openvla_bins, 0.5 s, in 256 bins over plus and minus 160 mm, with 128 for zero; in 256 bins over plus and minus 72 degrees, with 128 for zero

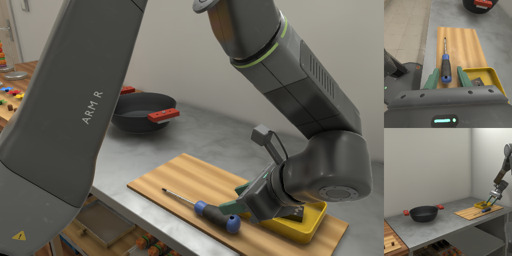R 80 135 594, -51 36 78, 63 -46 62, 45. Base. Camera 1312, 1 -91 -41

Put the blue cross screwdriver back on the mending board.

141 80 91 128 128 128 162 128 128 128
